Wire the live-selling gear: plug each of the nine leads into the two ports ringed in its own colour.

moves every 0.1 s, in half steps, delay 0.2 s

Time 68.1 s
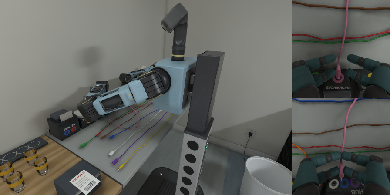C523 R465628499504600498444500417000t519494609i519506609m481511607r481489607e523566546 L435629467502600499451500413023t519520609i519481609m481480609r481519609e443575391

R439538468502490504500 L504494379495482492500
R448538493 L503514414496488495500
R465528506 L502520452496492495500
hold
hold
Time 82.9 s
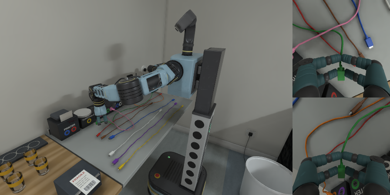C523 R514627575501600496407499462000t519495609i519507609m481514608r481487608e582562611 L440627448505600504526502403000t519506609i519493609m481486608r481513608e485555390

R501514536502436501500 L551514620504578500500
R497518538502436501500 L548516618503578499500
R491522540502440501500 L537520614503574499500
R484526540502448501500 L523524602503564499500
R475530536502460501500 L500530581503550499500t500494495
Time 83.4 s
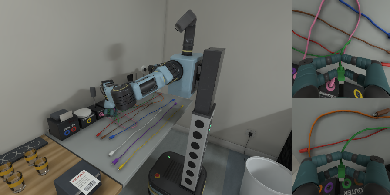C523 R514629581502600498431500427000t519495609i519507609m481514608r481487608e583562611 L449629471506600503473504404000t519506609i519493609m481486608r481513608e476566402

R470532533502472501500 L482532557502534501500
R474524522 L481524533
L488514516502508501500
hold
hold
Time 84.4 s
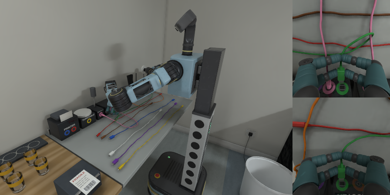C523 R509635588502600499450500413000t519495609i519507609m481514608r481487608e579564610 L448635486507600502447506416000t519506609i519493609m481486608r481513608e472573413

R484500506 L480502509
R486500507 L485500509
R486498507 L487498509
R491498506 L491498506
hold
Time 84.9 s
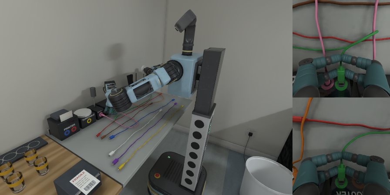C523 R506635590503600499450500413000t519495609i519507609m481514608r481487608e577564610 L444635487503600505446506416000t519506609i519493609m481486608r481513608e472573414

hold
hold
R496500502t500508494i500487490m500490493r500510493 L496500502t500492494i500512490m500511493r500490493
Rt500512489i500481483m500483486r500517486 L496500502502500501500t500488489i500518482m500517485r500483485
R493500503t500515484i500478475m500479479r500521479 L493500503t500485485i500522476m500521479r500479479
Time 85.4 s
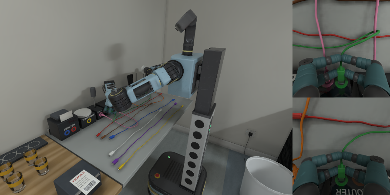C523 R505635590502600499450500413000t519495609i519507609m481514608r481487608e576564609 L443635488503600505446506416000t519506609i519493609m481486608r481513608e472573415

R491500506i500478475r500521479 L491500506502500504500t500485485m500521479
R487500509t500515486i500478476m500479480 L487500509
R485500509 L486502510
R485500509 L485500509
R482500513 L482500510
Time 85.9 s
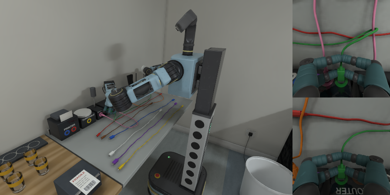C523 R504635591502600499450500413000t519496608i519506608m481513607r481488607e575564609 L442636488502600506446506416000t519505608i519495608m481487607r481512607e471574415

R479500515 L480500513
R476500515 L477500514
hold
R480500513 L484500511
hold
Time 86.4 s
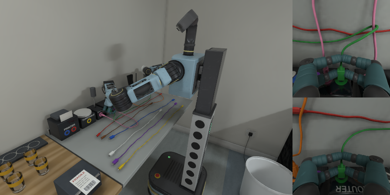C523 R503635591502600499450500413000t519496608i519506608m481513607r481488607e574565609 L441636489501600506446506416000t519505608i519495608m481487607r481512607e471574417

hold
hold
R492500505 L492500505
R499500502t500514487i500479477r500520480 L499500502i500520478m500521480r500480481
R500500500498500499500t500508491i500485484m500484486r500516486 L500500500t500491491i500514485m500516486r500485487
Rt500496498i500499495m500495496r500504496 Lt500503498i500500496m500505496r500496497
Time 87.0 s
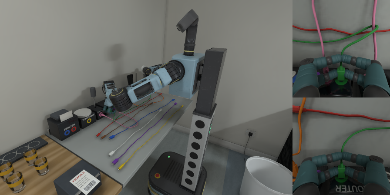C523 R503635591502600500450500413000t519496608i519506608m481513607r481488607e574565609 L441636489501600507446506416000t519505608i519495608m481487607r481512607e471574417

R499498502t500487501i500511500m500504501r500495501 Lt500512501i500488501m500496501r500505502
Rt500486502i500514502m500506502r500494502 Lt500514502i500486502m500494502r500506502
Rt500488503i500514502m500506502r500494502 Lt500512502i500486502m500494502r500506502
Rt500496501i500506501r500496501 Lt500505501i500494501m500495502
Rm500501500r500499500 Lt500501500m500495502r500501500
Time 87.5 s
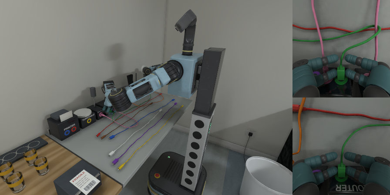C523 R502635592502600499450500413020t519482609i519517609m481518609r481482609e574564609 L440636489501600506446506416020t519519609i519483609m481484608r481518609e471574416

R505496496i500499500 L507496497t500498500i500501500
R510484492500506500500m500499500 L512484493498494499500m500496503
R515472481500514500500t500499500i500501500m500501500r500499500 L519470486498486499500t500501500i500499500m500495502r500501500
R517464459500528500500e504486505 L522462466497470501500m500495502e505474465
R516464434498544499500 L524462447498456499500t500501500m500500499
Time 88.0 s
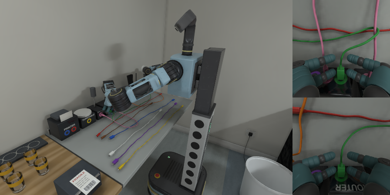C523 R503633590502600499448500415022t519481609i519519609m481519609r481481609e575564609 L441634488502600506449506414022t519519609i519481609m481479610r481519609e471573415

R512470410498560499500 L521470426497442498500m500502499
R506476394498570499500 L519476415496432495500
R503482388498576499500 L516480408496426495500
R500484384497580498500 L515484405496422495500
R500488384497580498500 L512486403496422495500
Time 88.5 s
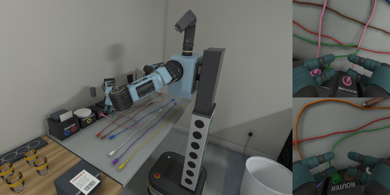C523 R505628574502600498420500440024t519480609i519520609m481520609r481480609e572564609 L445628475501600505484505401024t519520609i519480609m481479609r481520609e476566403

R500492384497582498500 L511490400496422495500
R500500384497580501500 L510498399497422493500
R500506384497582501500e443528466 L508504398499422494500
R500512384497580501500 L507510396499422494500
R500514384497580501500 L506514394499422494500
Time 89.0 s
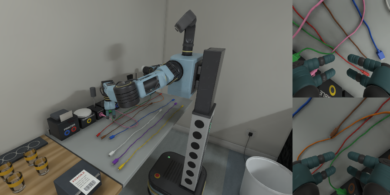C523 R505627551501600496400500490024t519480609i519520609m481520609r481480609e562569604 L447627456502600504537503407024t519520609i519480609m481479609r481520609e485554390

R500520388496578502500 L504518398500424496500
R501524398496574502500 L504524405500428496500
R499534423496562502500 L503532428500440496500
R502540449497548501500 L502538452499456497500
R501532472497530501500 L502530475499474497500
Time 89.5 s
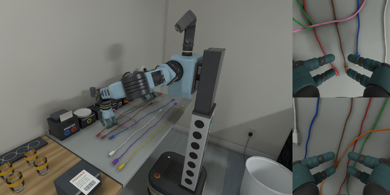C523 R504631530497600495409500540024t519480609i519520609m481520609r481480609e552577594 L448631437504600506577501436024t519520609i519480609m481479609r481520609e494543384

L503518488500486500500
hold
hold
hold
hold
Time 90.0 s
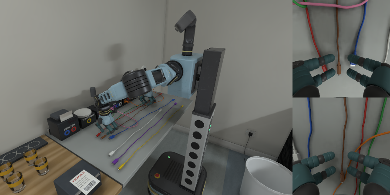C523 R504635527497600494415500552024t519480609i519520609m481520609r481480609e551580592 L448635433504600506584500446024t519520609i519480609m481479609r481520609e494543384

R501514503t500505500i500495500m500495500r500505500 L497504501t500499500i500501500m500501500r500499500
R501528506500498500500 L496510500t500498498i500503498m500503498r500497498
R501538506t500505500i500495500m500495500r500505500 L494516498500498500500t500497500i500503500m500503500r500497500
R504538505t500501499i500498499m500498499r500502499 L492518497t500498499i500504498m500504498r500497498
R510528514t500503498i500495497m500495497r500505497 L492520497t500501501i500500501m500500501r500500501
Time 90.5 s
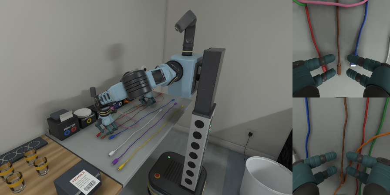C523 R504638527497600494414500552015t519485609i519516609m481516609r481484609e552581591 L447637433504600506584500446020t519518608i519482608m481481608r481518608e493544384

R517516525t500501500i500500501m500499500r500501500 L492520497t500498499i500504498m500504498r500496498
R522506536t500499501i500501501m500501501r500499501 L496518500t500500501i500500501m500500501r500500501
R525500539t500497501i500503501m500503501r500497501e531486529 L498516499t500497499i500503499m500504499r500497499
R526500541m500503501r500496501 L500514500t500500501i500499501m500499501r500501501
R525500539t500498500i500502500m500503501 L502512501
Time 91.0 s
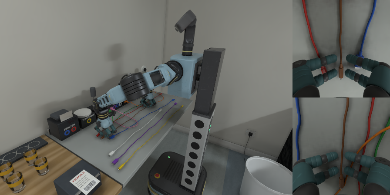C523 R506642532497600494414500551014t519485609i519515609m481514608r481486608e556581594 L445641433504600506585500447016t519517609i519484608m481484608r481516608e492546385

R519506529 L502510501500498500500i500498501r500502501
R513510518m500502501r500498501 L502508501
R506510509500498500500m500502501
Rm500503502 L502508501500500500500m500498502r500502502
Rt500505500i500495500m500497502r500503502 Lt500495500i500505500m500503502r500497502
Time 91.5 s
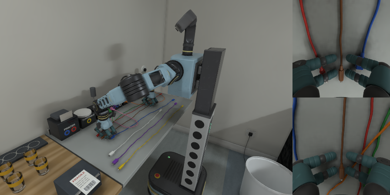C523 R509642537497600494414500551018t519483609i519517609m481516607r481484607e561580598 L445642433503600506585500448018t519517609i519483609m481484607r481516607e491547385

Rr500503502
R502508501t500505500i500495500m500497502r500503502 Lt500495500i500505500
Rt500505500i500495500m500497502r500503502 Lt500495500i500505500m500503502r500497502
Rt500505500i500495500m500502502r500498502 Lt500495500i500505500m500498502r500502502
Rt500505500i500495500 Lt500495500i500505500
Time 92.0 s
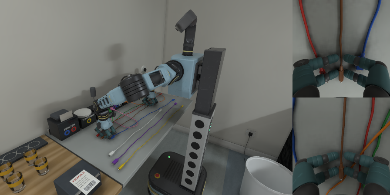C523 R509642537497600495414500551006t519489609i519511609m481512607r481488607e561580598 L445642433503600505585500447006t519510609i519489609m481488607r481512607e491548385

Rt500505500i500495500 Lt500495500i500505500
Rt500505500i500495500 Lt500495500i500505500
Rt500505500i500495500 Lt500500499i500501500m500498502r500502502
Rt500502498i500497498m500499501r500501501 Lt500497498i500504497m500503500r500497500
Rt500504496i500493495m500495498r500505498 Lt500495496i500508494m500506497r500494497
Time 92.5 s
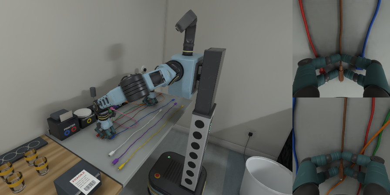C523 R510642537496600494414500551000t519494610i519508610m481513607r481487607e561580598 L445642433503600506585500447000t519506610i519492610m481487607r481513607e491547385

Rt500506494i500489492m500491496r500509496 Lt500493495i500510493m500509496r500491496
Rm500492496r500508496 Li500510493
hold
hold
hold
